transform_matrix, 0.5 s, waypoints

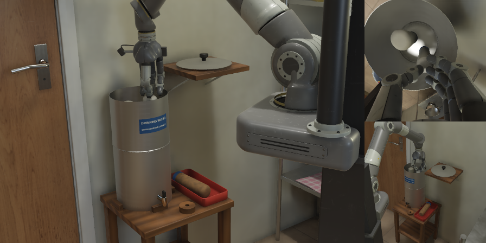R 660 -197 900, 1 -3 -100, 39 -92 3, 4, tips 0 -16 175, 30 11 178, 0 12 176, -30 11 178. Base. Camera -350 1169 1356, 51 -80 -32, -84 -53 -3
matrix: 0.919 0.394 0.009 0.660 0.394 -0.918 -0.030 -0.197 -0.004 0.031 -1.000 0.900; gripper: 0.004; thumb: 0.000 -0.016 0.175; index: 0.030 0.011 0.178; middle: 0.000 0.012 0.176; ring: -0.030 0.011 0.178
base: 0.000 0.000 0.000

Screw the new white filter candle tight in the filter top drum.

matrix: 0.777 -0.629 -0.028 0.662 -0.630 -0.776 -0.039 -0.199 0.003 0.048 -0.999 0.887; gripper: 0.001; thumb: 0.000 -0.012 0.174; middle: 0.000 0.013 0.178
